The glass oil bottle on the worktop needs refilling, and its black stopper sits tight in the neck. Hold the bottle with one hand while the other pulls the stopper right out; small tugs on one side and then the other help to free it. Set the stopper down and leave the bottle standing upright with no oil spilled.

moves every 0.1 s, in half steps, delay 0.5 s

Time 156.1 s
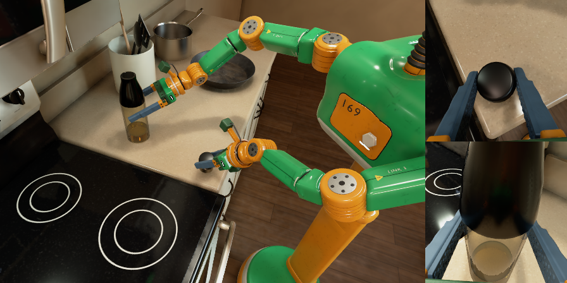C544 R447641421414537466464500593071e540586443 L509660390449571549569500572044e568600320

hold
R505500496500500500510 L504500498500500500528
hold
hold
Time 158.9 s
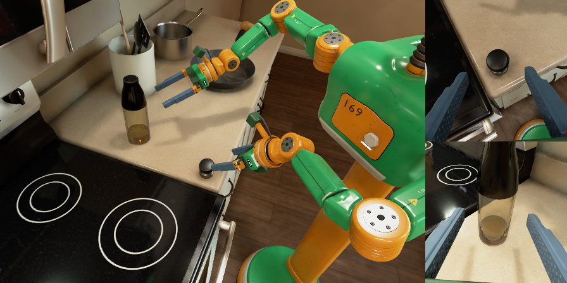C544 R472632430413538467464500593080e562578458 L522642378449571549570500572072e570593300

hold
hold
hold
hold
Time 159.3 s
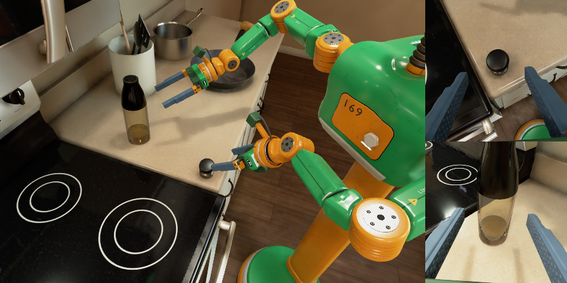C544 R472632430413538467464500593080e562578458 L522642378449571549570500572072e570593300

done
